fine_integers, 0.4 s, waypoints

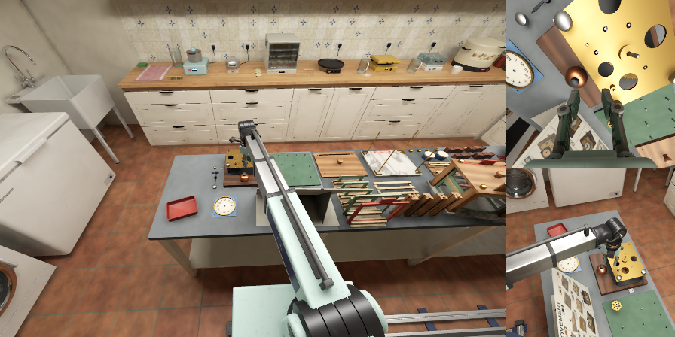R 775 168 144, 0 1 -100, 87 -50 0, 37. Base. Head -2 48. Camera 34 167 900, 67 -3 -74, -4 -100 0
77540,16785,14364,-27157,-15666,-22,3732,0,0,0,-430,8313

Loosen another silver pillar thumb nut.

79945,9429,12917,-30757,-6174,26,3735,0,0,0,-428,8313
